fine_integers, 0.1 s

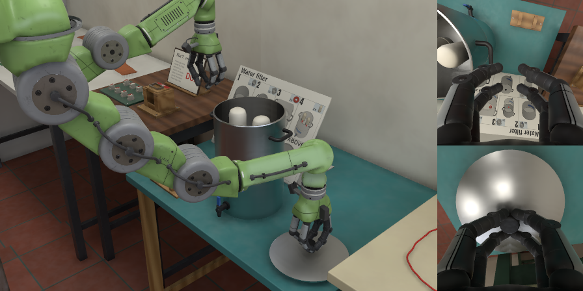R 622 -275 50, 0 0 -100, 100 -2 0, 3, tips 20 -9 145, 18 10 146, -18 6 145, -18 -7 146. L 613 197 341, 0 0 -100, -29 96 0, 22, tips 18 19 146, 18 -19 147, -18 -19 146, -18 19 146. Base. Camera -88 -1033 886, 45 76 -47, 85 -53 -3
62224,-27538,5027,22392,21991,-47,296,1961,-899,14548,1842,998,14630,-1842,642,14492,-1842,-727,14614,61265,19703,34107,4609,-31061,21,2173,1821,1889,14635,1842,-1884,14674,-1842,-1919,14600,-1842,1911,14614,0,0,0

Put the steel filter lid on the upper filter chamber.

62184,-27448,7604,22393,21980,-62,0,1849,-68,14198,1842,-658,13843,-1842,-570,13902,-1842,801,13892,61227,19723,34131,4609,-31066,34,2134,1820,1851,14639,1842,-1911,14637,-1842,-1997,14588,-1842,1841,14586,-6,-19,-4
